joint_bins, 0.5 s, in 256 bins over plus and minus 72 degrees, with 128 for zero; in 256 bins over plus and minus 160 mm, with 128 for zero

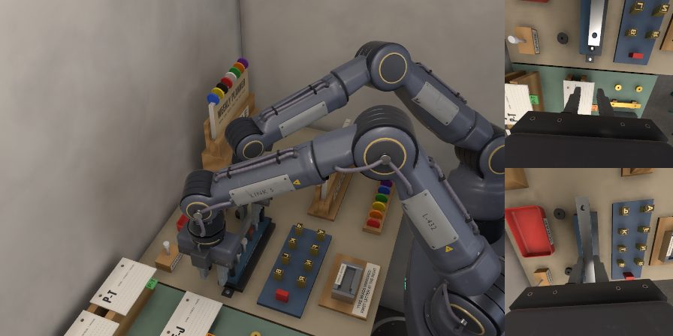R joints -29 58 7 60 -24 74 -44, 538 70 116, 0 0 -100, -100 6 0, 18. L joints -28 45 -49 77 13 67 72, 550 253 128, -1 0 -100, -100 6 1, 30. Torso joints 461. Base. Camera 247 808 962, 27 -70 -66, -94 -33 -3

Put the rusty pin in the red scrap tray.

147 106 126 156 126 117 113 1 110 135 128 131 132 127 145 70 128 128 128 128
